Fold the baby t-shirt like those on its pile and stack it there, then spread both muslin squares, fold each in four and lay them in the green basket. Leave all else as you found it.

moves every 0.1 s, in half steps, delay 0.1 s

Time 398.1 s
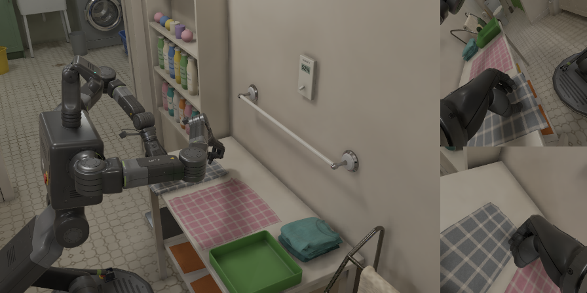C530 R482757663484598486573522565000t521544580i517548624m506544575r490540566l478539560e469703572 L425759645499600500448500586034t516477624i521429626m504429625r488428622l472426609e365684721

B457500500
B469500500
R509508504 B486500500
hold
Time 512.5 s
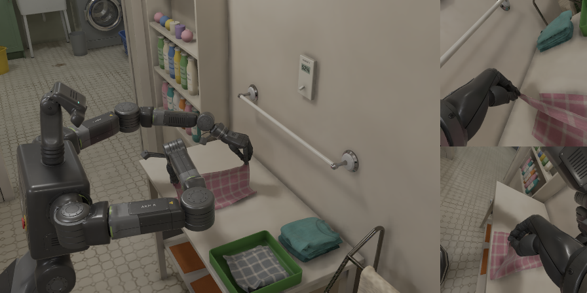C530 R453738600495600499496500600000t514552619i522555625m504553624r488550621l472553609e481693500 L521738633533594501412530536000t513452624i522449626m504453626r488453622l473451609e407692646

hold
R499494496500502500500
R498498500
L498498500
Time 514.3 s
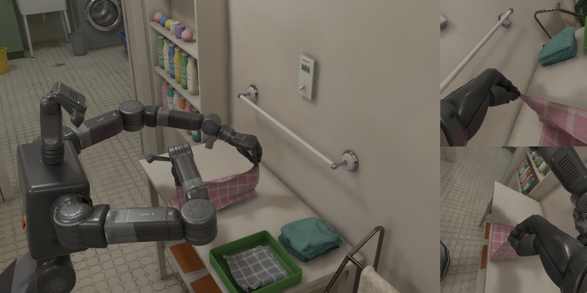C530 R459732587495600504497496600000t514552619i522555625m504553624r488550621l472553609e482692486 L529731617540591500415538537000t513452624i522449626m504453626r488453622l473451609e413689640

R509496477502500500500 L513498468499500494500e516504483
R508498479 L512498470
R503498486 L506496479500500498500
L500496492500500498500
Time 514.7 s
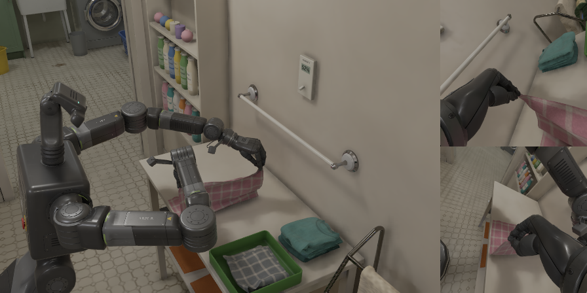C530 R461732583495600505497495600000t514552619i522555625m504553624r488550621l472553609e482693481 L533731611543590500416540537000t513452624i522449626m504453626r488453622l473451609e415689636

hold
R498498502500500500500
L498498500
hold
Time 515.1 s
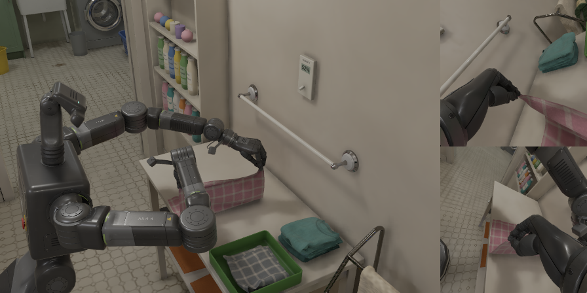C530 R461732583495600505497495600000t514552619i522555625m504553624r488550621l472553609e482693480 L533731611544590500417541537000t513452624i522449626m504453626r488453622l473451609e416689636

hold
hold
hold
R498498502 L494498501
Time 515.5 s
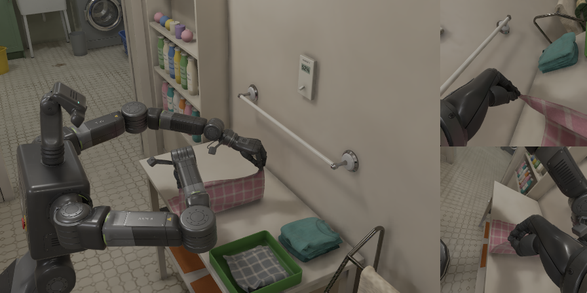C530 R461732582495600505497495600000t514552619i522555625m504553624r488550621l472553609e482693480 L533731611544590500417541537000t513452624i522449626m504453626r488453622l473451609e416689636

hold
hold
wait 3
R493496505498500500500 L496494507
R490494508 L492494517
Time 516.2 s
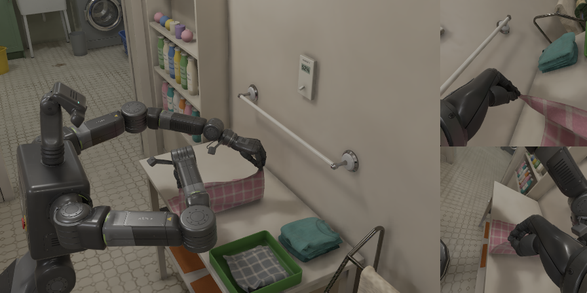C530 R461732583495600505497495600000t514552619i522555625m504553624r488550621l472553609e482693481 L532731611544590500417541537000t513452624i522449626m504453626r488453622l473451609e415689636

R489494512496500501500 L489494524500500502500
R491494512496500501500 L489496522
R489496512494500501500 L489496522502500502500
R489496512 L489496522
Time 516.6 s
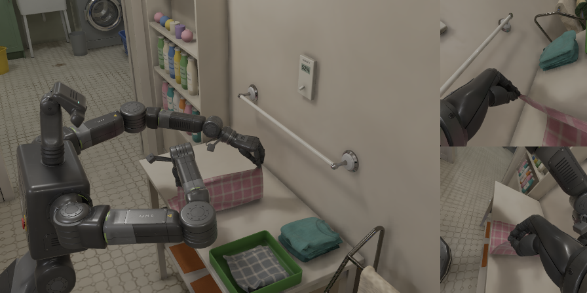C530 R460731585494600502496498600000t514552619i522555625m504553624r488550621l472553609e482692484 L531731615543590499416540537000t513452624i522449626m504453626r488453622l473451609e414690638

R489496512496500501500l500499500 L487496524
R489498514496500501500 L487498524
R490500516496500501500t504515492 L487498524500500502500
R490500516496500499500 L487500524502500502500
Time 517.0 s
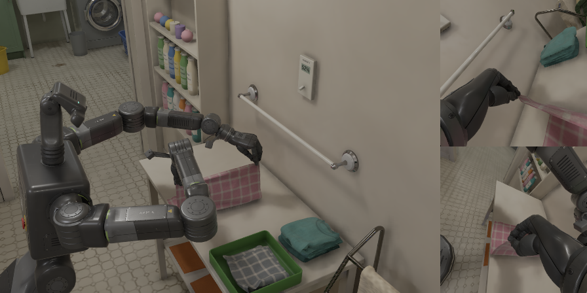C530 R458731587493600498497501600000t514552619i522555625m504553624r488550621l472552609e482691489 L529730620542591500416539537000t513452624i522449626m504453626r488453622l473451609e412690641

R490502516494500499500 L486502526
R489502516 L487502522
R492500511498500502500 L491500514
L495498505
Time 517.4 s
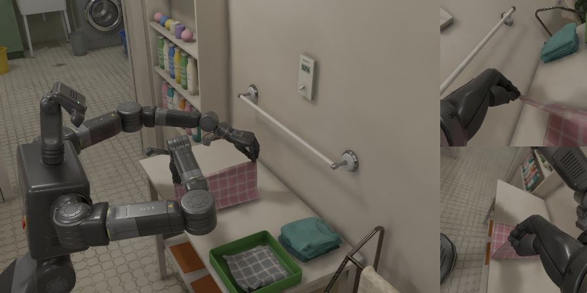C530 R456732591494600495496505600000t514552619i522555625m504554624r488550621l472552609e482690494 L527731625541591501416538538000t513452624i522449626m504453626r488453622l473451609e410692643

R498498498500500500500
hold
hold
hold
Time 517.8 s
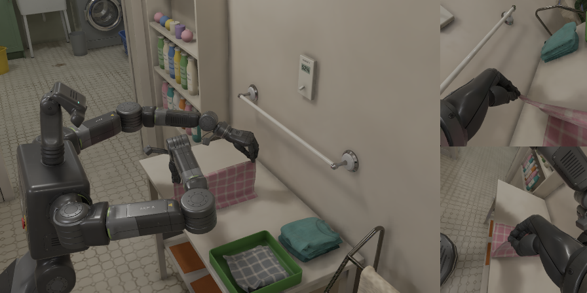C530 R456732592493600494496505600000t514552619i522555625m504554624r488550621l472552609e482690495 L526731626541591501416538538000t513452624i522449626m504453626r488453622l473451609e409692644

hold
hold
hold
R494504511496500499500 L492504511
R487510524494500501500 L485512523498500498500e487512514
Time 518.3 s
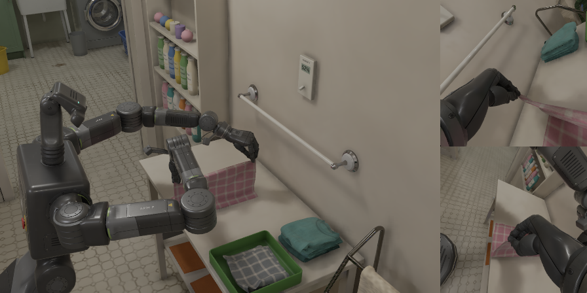C530 R456732592493600494496505600000t514552619i522555625m504554624r488550621l472552609e482690496 L526731626541591501416538538000t513452624i522449626m504453626r488453622l473451609e409692644

R481516533492500500500 L479518532
R481518533492500500500t504515492e490496547 L479518534497500495500
R483518531492500500500 L482518529
R484518529492502500500 L482520529499500496500
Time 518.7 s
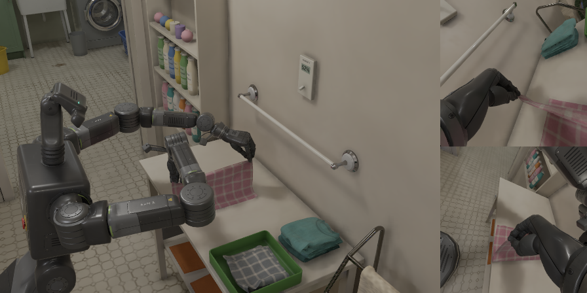C530 R453735597493599489496511599000t514552619i522555625m504554624r488550621l472552609e480690503 L523735632543590499416540537000t513452624i522449626m504453626r488453622l473451609e406695647

R484522529492502500500 L482524527498500498500
R483522531494500501500i498484493 L483524531498500498500
R483524531494500501500 L484524529498500498500
R484526529492500500500t504515492 L484526529497500495500
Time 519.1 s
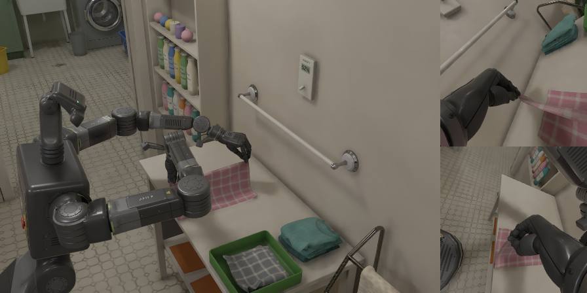C530 R450740604492598483497517599000t514552619i522554625m504554624r488550621l472552609e478690513 L520740639545589498417542537000t513452624i522449626m504453626r488453622l473451609e402700650

R484528527492500500500m501494497 L484526527
R486528526494500501500 L485528525499500496500
R487530522494500501500 L485528523499500496500
R487532522492500500500 L487532522
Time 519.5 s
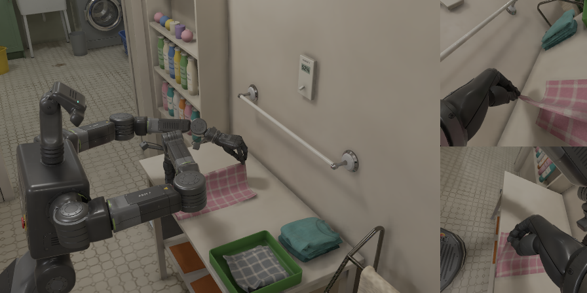C530 R447746610492597477496522597000t514552619i523553625m504554624r488550621l472552609e474693522 L517746645547588497418545536000t513452624i522449626m504453626r488453622l473451609e398707651

R488534520492500500500 L488534520498500498500
R490534520492500500500 L488534518499500496500
R490534516494500501500e481512533 L489534516497500495500
R491532514494502501500t504515492 L491530514
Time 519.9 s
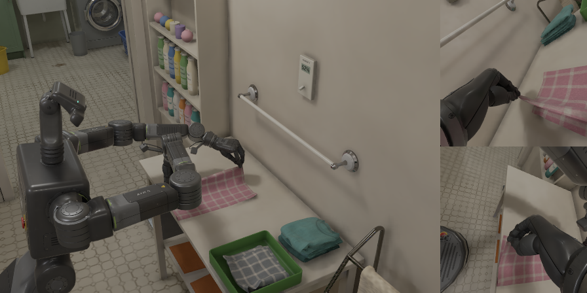C530 R445753615491595471496529596000t514552619i523553625m504554624r488550621l472552609e470697529 L515753650549587496420547536000t513452624i522449626m504453626r488453622l473451609e396714651

R494528511496502499500 L494528511498500498500
R492526509496500499500 L494524507
R494524507 L493524505
R495522505498500500500e489526514 L495520505e504510493
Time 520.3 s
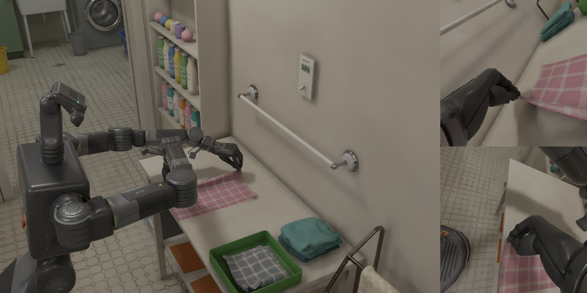C530 R443760618491594467497532595000t514553619i523553625m504554624r488550621l472552609e467699534 L513760653551586494421549535000t513452624i522450626m504453626r488453622l473451609e396720650

R495520503498500500500e490530510 L495520505500500498500e506510491
R498518502e490528508 L498516502e506512491
R498508500 L498510500
R498502498
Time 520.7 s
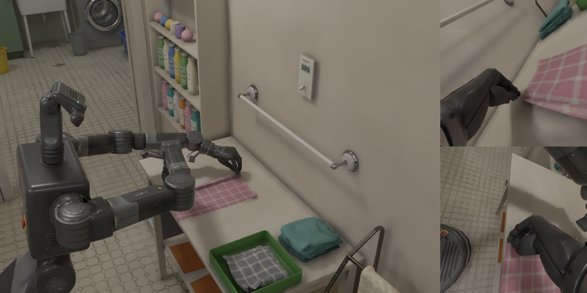C530 R443764619491594466497534594000t514553619i523553625m504554624r488550621l472552609e465704536 L512764654552585494421550536000t513452624i522450626m504453626r488453622l473451609e396722649

R498498498500500500500
hold
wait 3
R499496496 L501494496
hold
